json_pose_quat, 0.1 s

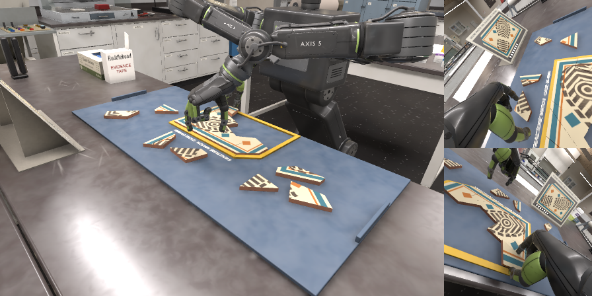R 342 -29 34, 10 1 -99, 99 -8 10, 18, tips 15 24 124, 15 69 125, 7 45 63, -10 43 56, -22 42 51. L 559 136 86, 1 1 -100, -76 64 0, 42, tips 15 -8 124, 16 -86 126, 6 -43 74, -10 -40 66, -22 -39 60. Base. Camera 951 663 399, -56 -66 -49, -77 63 2
{"right": {"position": [0.342, -0.029, 0.034], "rotation": [0.032, 0.734, 0.677, 0.040], "gripper": 0.018, "thumb": [0.015, 0.024, 0.124], "index": [0.015, 0.069, 0.125], "middle": [0.007, 0.045, 0.063], "ring": [-0.010, 0.043, 0.056], "little": [-0.022, 0.042, 0.051]}, "left": {"position": [0.559, 0.136, 0.086], "rotation": [0.004, -0.422, 0.907, 0.001], "gripper": 0.042, "thumb": [0.015, -0.008, 0.124], "index": [0.016, -0.086, 0.126], "middle": [0.006, -0.043, 0.074], "ring": [-0.010, -0.040, 0.066], "little": [-0.022, -0.039, 0.060]}, "base": [0.000, 0.000, 0.000]}

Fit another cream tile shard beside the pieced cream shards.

{"right": {"gripper": 0.004, "thumb": [0.016, 0.023, 0.124], "index": [0.015, 0.068, 0.125], "middle": [0.007, 0.044, 0.063], "little": [-0.021, 0.041, 0.052]}, "left": {"thumb": [0.015, -0.007, 0.124], "middle": [0.006, -0.044, 0.074], "ring": [-0.010, -0.040, 0.065], "little": [-0.021, -0.039, 0.060]}}
